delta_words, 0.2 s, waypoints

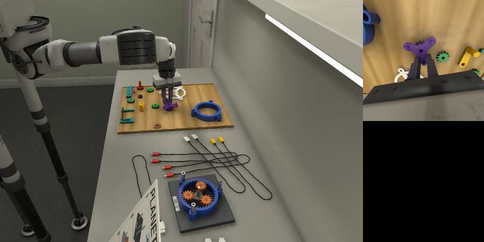R -48 599 971, 0 100 0, -92 0 -39, 16. Base. Camera 641, 1 59 81, 100 -2 0

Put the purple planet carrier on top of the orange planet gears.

R up 4 close 7 B500500500
